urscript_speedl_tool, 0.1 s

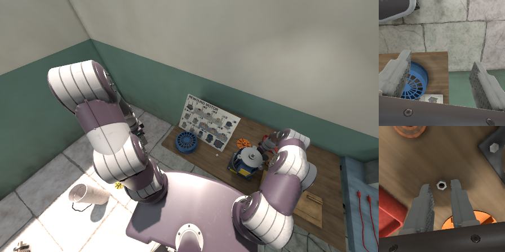R 513 880 367, 0 100 0, -89 0 -46, 26. L -274 617 345, 0 100 0, -72 0 69, 80. Base. Camera 914, 0 82 57, 100 0 0

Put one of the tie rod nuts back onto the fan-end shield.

speedl(in_tool([0.001, -0.002, 0.028, -0.01, 0.00, -0.22]), a=5) # right
rq_move(185) # right
speedl(in_tool([0.000, 0.000, 0.000, 0.00, 0.00, 0.00]), a=5) # left
rq_move(38) # left
set_base([0.000, 0.000, 0.00])
